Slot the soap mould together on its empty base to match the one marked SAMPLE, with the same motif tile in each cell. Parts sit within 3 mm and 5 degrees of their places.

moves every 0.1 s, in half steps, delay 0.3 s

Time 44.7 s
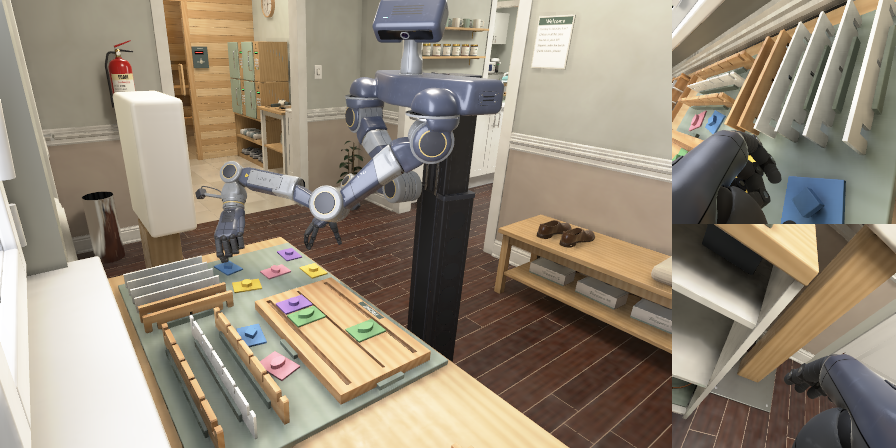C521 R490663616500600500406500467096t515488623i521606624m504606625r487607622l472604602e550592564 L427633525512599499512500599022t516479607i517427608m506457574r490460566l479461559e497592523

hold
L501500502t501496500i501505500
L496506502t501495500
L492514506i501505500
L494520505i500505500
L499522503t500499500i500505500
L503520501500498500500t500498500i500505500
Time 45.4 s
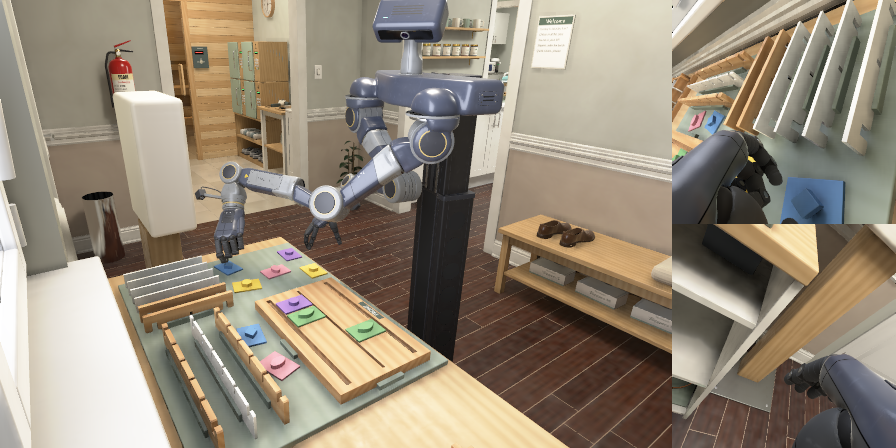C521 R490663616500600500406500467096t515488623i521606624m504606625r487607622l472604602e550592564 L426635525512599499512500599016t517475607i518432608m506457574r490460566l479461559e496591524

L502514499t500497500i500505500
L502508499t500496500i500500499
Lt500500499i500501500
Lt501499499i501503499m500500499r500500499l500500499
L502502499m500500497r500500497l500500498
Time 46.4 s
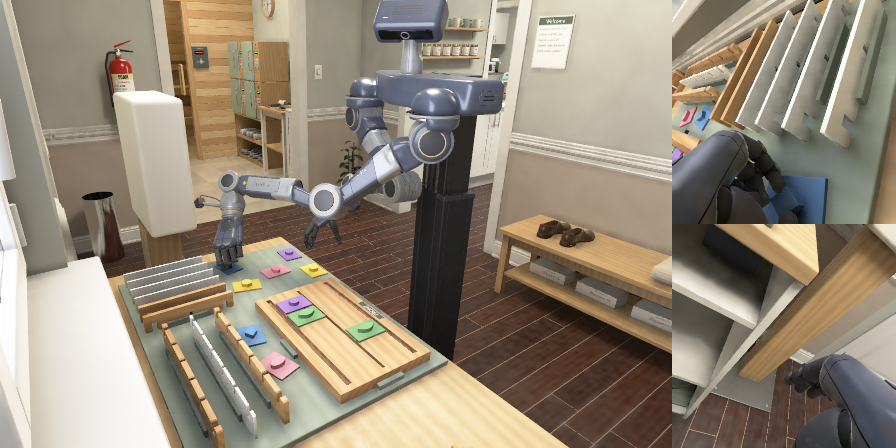C521 R490663616500600500406500467096t515488623i521606624m504606625r487607622l472604602e550592564 L426640525512599499511500599009t518471606i518438608m506457571r490460563l479461557e496591525

hold
L504486498500504500500
L504468498500508500500
L509448496500518500500
L518440491500528500500
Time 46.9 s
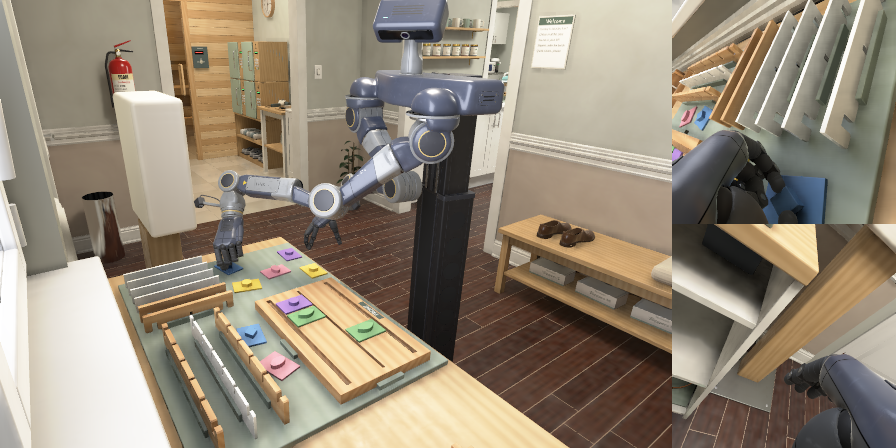C521 R490663616500600500406500467096t515488623i521606624m504606625r487607622l472604602e550592564 L426639525512599499512500599009t517471607i518438608m506457568r490459561l479460555e497592525

L534452479500534500500
L548468467500536500500
L556484463499536498500
L556494463499536498500e559544448
L555498466500538500500e564542453
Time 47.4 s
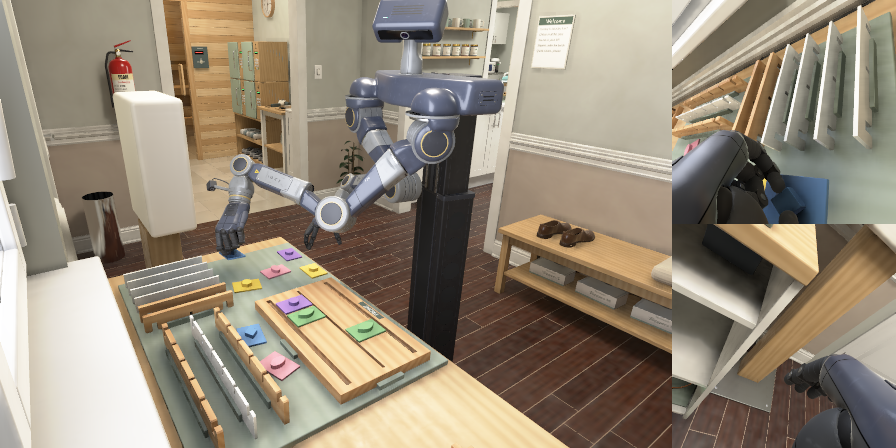C521 R490663616500600500406500467096t515488623i521606624m504606625r487607622l472604602e550592564 L432627521511599496538500593009t517471607i518438608m506457568r490459561l479460555e504600514

L553500467500538500500
L551500468500536500500
L551498468500536500500
L551500468500536500500
L549500469499536498500
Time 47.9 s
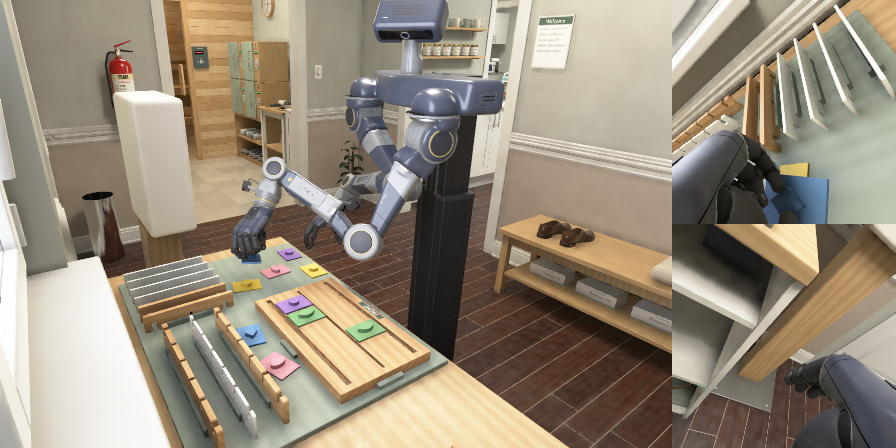C521 R490663616500600500406500467096t515488623i521606624m504606625r487607622l472604602e550592564 L447626511509599492568500573009t517471607i518438608m506457568r490459561l479460555e522612503

L549500469499536498500
L549500469500536500500
L551498468500538500500
L551498468498538501500
L551498468498536501500
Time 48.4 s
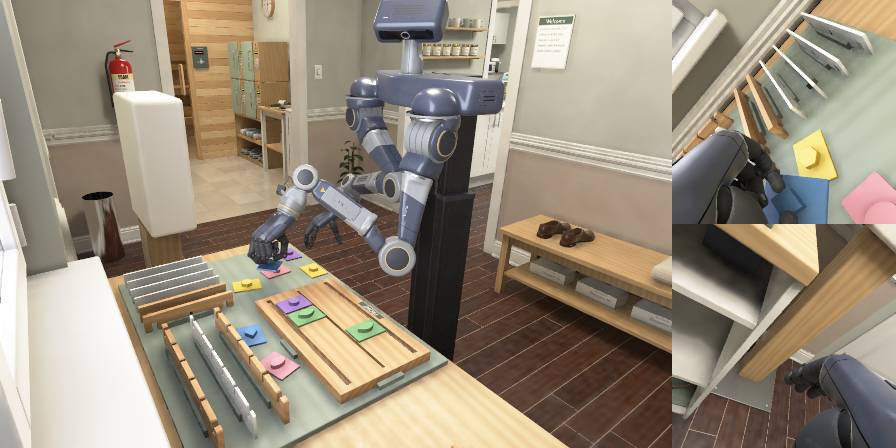C521 R490663615500600500406500467096t515488623i521606624m504606625r487607622l472604602e550592564 L461626501506599490589500545009t517471607i518438608m506457568r490459561l479460555e543620503

L551498468500536500500
L553500467499538498500
L555500466499538498500
L556502463500536500500
L557504463500536500500
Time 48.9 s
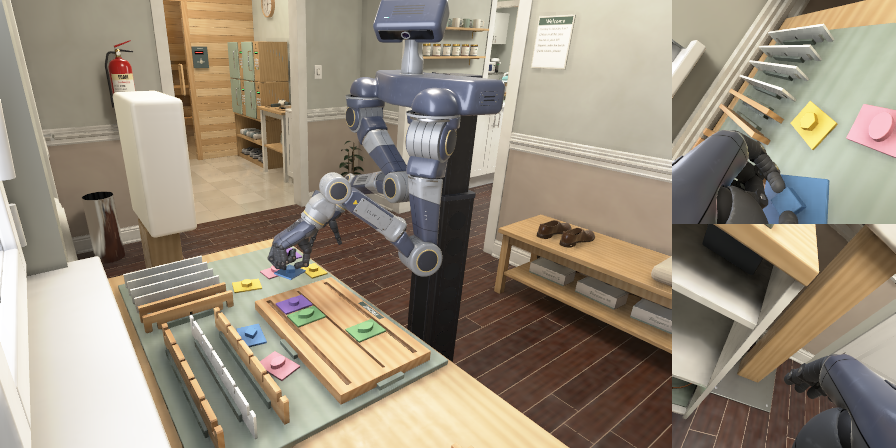C521 R490663615500600500406500467096t515488623i521606624m504606625r487607622l472604602e550592564 L474626492501599488599500510009t517471607i518438608m506457568r490459561l479460555e557623513

L558510464499536498500
L555516466499534498500
L538526477500528500500
L519532488500520500500
L507522496
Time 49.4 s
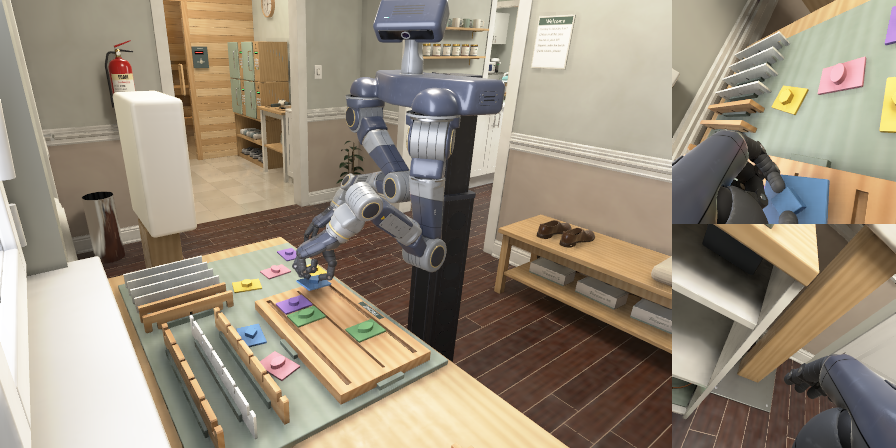C521 R490663615500600500406500467096t515488623i521606624m504606625r487607622l472604602e550592564 L490628481497599488597500477009t517471607i518438608m506457568r490459561l479460555e560624519

L503506501499502498500
hold
hold
hold
hold
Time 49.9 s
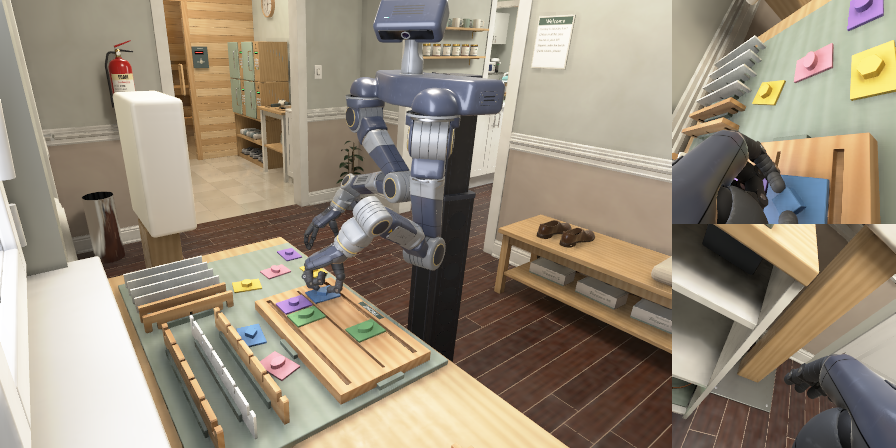C521 R490663615500600500406500467096t515488623i521606624m504606625r487607622l472604602e550592564 L492633480496599489595500468009t517471607i518438608m506457568r490459561l479460555e560624520

hold
hold
L502498504
hold
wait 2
L496502502501500493500
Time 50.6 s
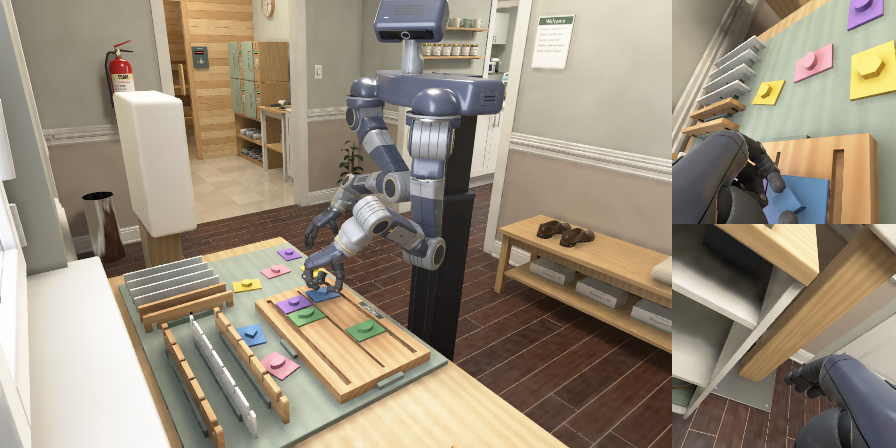C521 R490663615500600500406500467096t515488623i521606624m504606625r487607622l472604602e550592564 L492633480496599488595500468009t517471607i518438608m506457568r490459561l479460555e560624520

L495504503504498487500
L497502504504498489500
L499502503
hold
hold
hold
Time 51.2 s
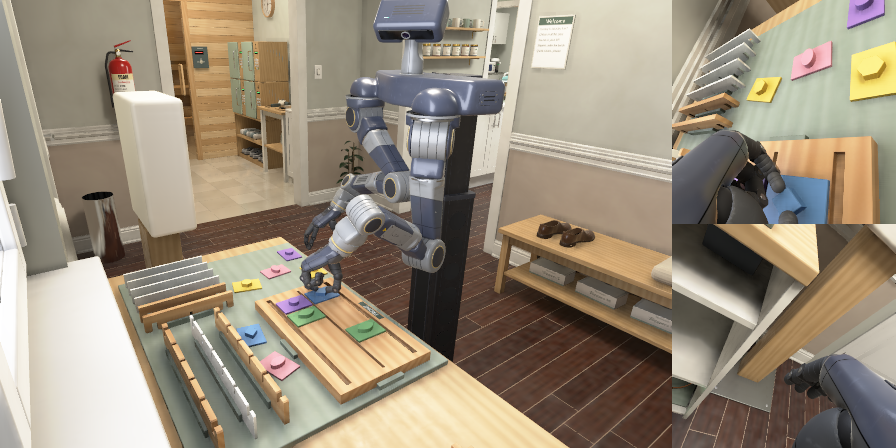C521 R490663615500600500406500467096t515488623i521606624m504606625r487607622l472604602e550592564 L491634480504599490595494469009t517471607i518438608m506457568r490459561l479460555e559623516

Lr500499499
Lt500500499i500501500r500500499
Lt500501500i500499500r500501500
Lt500502500i500498500r500500501
Lt500504500i500496500
Lt499505500i499495500
Lt499509501i499489500m500500503r500500502l500500502
Lt499506500i499491499m500500504
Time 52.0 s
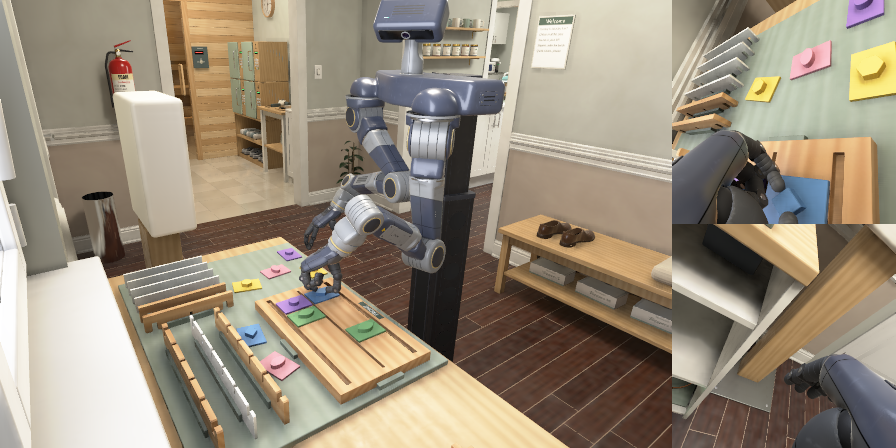C521 R490663615500600500406500467096t515488623i521606624m504606625r487607622l472604602e550592564 L491634480504599490595494469012t517473607i518436608m506457568r490459561l479460555e559624516

Lm500500505
Lr500500502l500500502
hold
Lm500500501r500500502l500500502
Lr500500502
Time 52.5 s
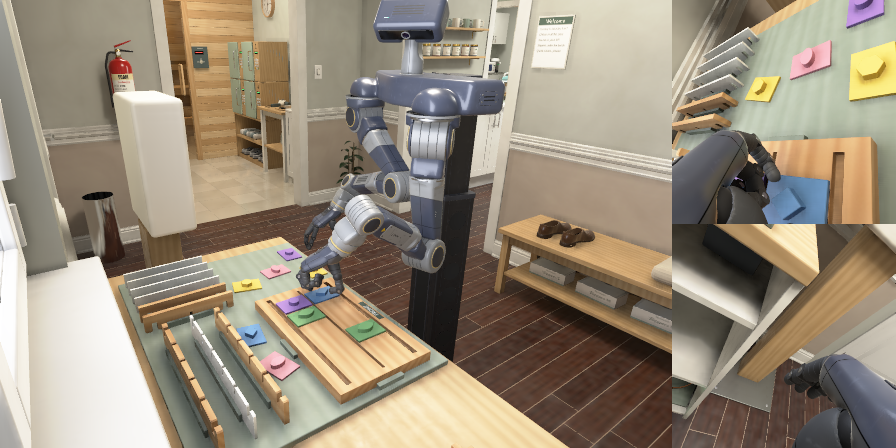C521 R490663615500600500406500467096t515488623i521606624m504606625r487607622l472604602e550592564 L491634480503599490595494469025t516481607i517425607m506457573r490459564l478460557e559624516

L501494502
L502488504l500501501
L502476508498502501500
L499466516498506501500l501501501
L495468538501516502500
L491476558502524504500
L492488569502530504500
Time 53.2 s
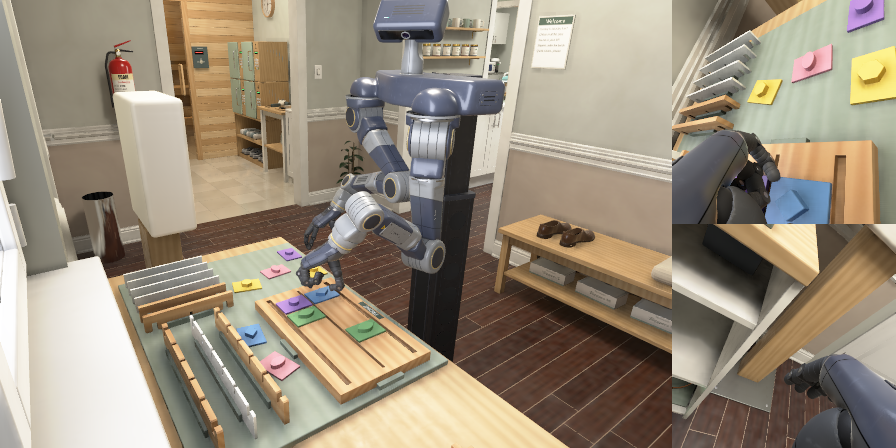C521 R490663615500600500406500467096t515488623i521606624m504606625r487607622l472604602e550592564 L491630481503599490594494467025t516481606i517425607m506457574r490459566l478461560e558623514

L491496572501532502500
L490498570499532503500
L490498570500532504500
L492502569502532504500
L492506569502532504500
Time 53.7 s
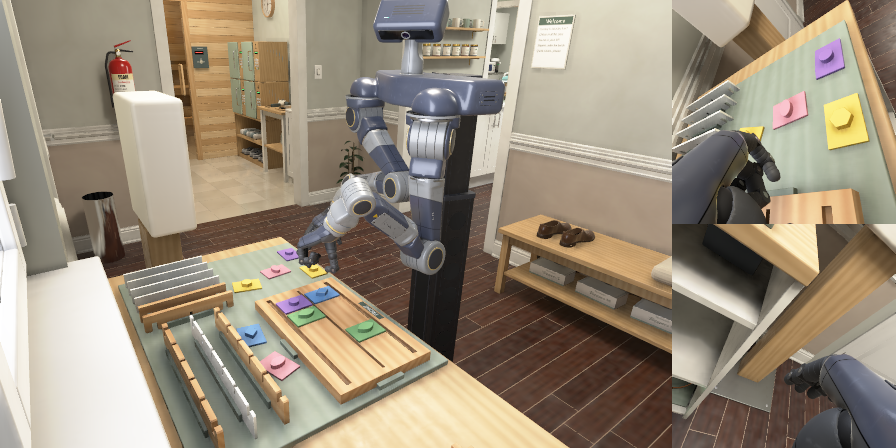C521 R490663615500600500406500467096t515488623i521606624m504606625r487607622l472604602e550592564 L488626498498599490583496444025t516481606i517425607m506457574r490459566l479461560e558623514

L489512568502532504500
L491518563502528504500
L494526546502522504500
L498532528501514502500
L501520511499506503500
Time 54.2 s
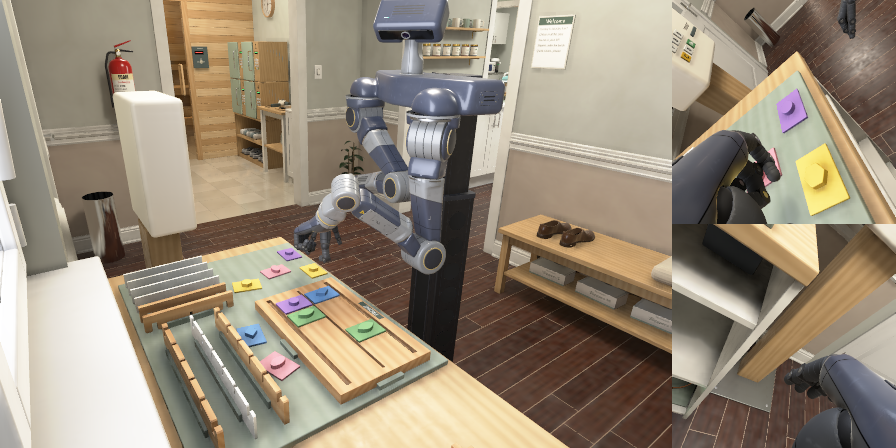C521 R490663615500600500406500467096t515488623i521606624m504606625r487607622l472604602e550592564 L485628517492599492562499422025t516481606i517425607m506457574r490459566l479461560e559624516

L502506504
hold
hold
L502516499502500499500t500495500i500505500
L502534499
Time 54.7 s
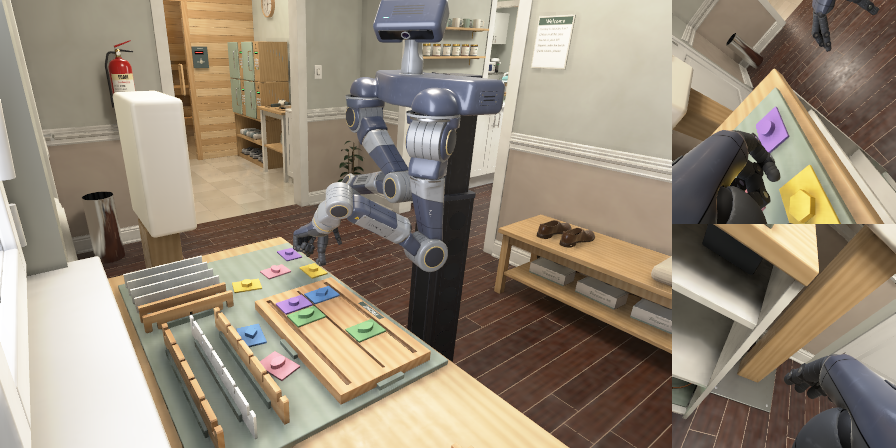C521 R490663615500600500406500467096t515488623i521606624m504606625r487607622l472604602e550592564 L484633522490599493555500416025t516481606i517425607m506457574r490459566l479461560e561624519

L502530499t501496500
L500518500i501505500
L501508502
L501504502t500498500i500505500
Lt500497500i500505500
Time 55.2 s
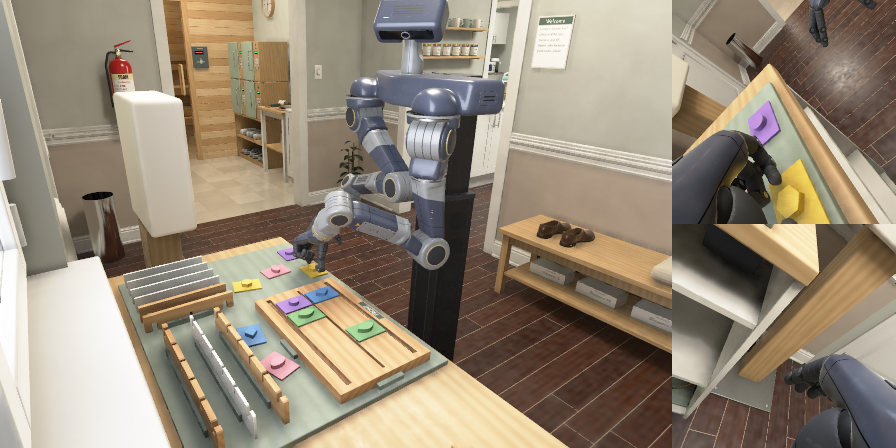C521 R490663616500600500406500467096t515488623i521606624m504606625r487607622l472604602e550592564 L484639521490599494555500416018t517476606i517430607m506457574r490459566l479461560e563623523

Lt500496500i500499500
Lt500499500i500501500
Lt500499499i500502499m500500499r500500499l500500499
Li500504499m500500497r500500497l500500497
Lt500498499i500504499
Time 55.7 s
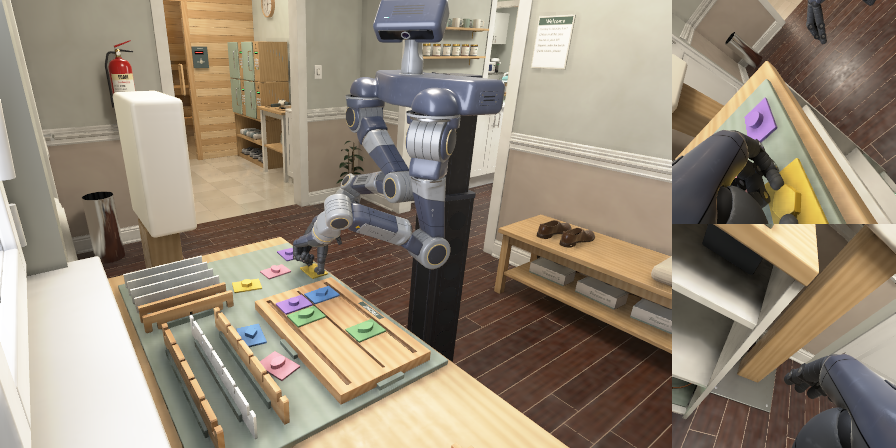C521 R490663615500600500406500467096t515488623i521606624m504606625r487607622l472604602e550592564 L484640521490599494555500416013t517474607i517435608m506457574r491459566l479461560e563623523

Lm500500497r499500497l500500497
Lm500500497r499500497
L503496501l500499498
L503482501500496500500m500499498r500499498
L503464501500490500500
L504450494500478500500
